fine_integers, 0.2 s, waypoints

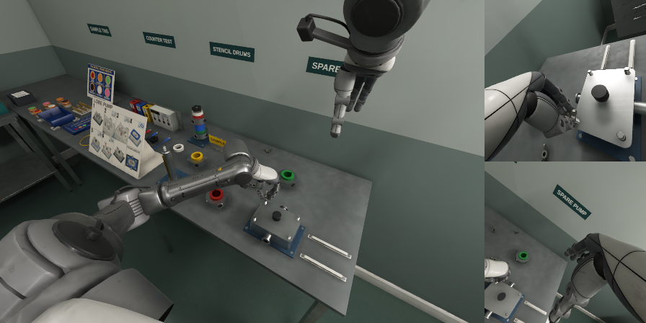R 558 74 508, 0 0 -100, 100 0 0, 104, tips 9 -10 133, 25 112 135, 7 113 135, -11 113 131. L 594 225 117, 0 0 -100, -70 71 0, 10, tips 16 -36 134, 25 -62 135, 7 -63 135, -11 -47 60. Base. Head 31 41. Camera 128 45 720, 64 39 -66, 52 -85 0
55806,7351,50833,-22209,-22213,52,10370,876,-997,13307,2489,11224,13492,652,11267,13535,-1138,11307,13135,59354,22519,11659,11892,-29070,-51,967,1624,-3644,13399,2536,-6191,13547,657,-6271,13523,-1066,-4691,6007,0,0,0,5491,7194

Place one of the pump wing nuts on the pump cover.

55753,7340,50855,-22209,-22217,28,10370,877,-993,13308,2491,11221,13493,655,11266,13535,-1140,11305,13136,59369,22534,11215,11880,-29120,-13,0,1817,-5641,12736,2408,-5219,13223,596,-5229,13023,-1064,-4626,6019,6,-1,2,5439,7187
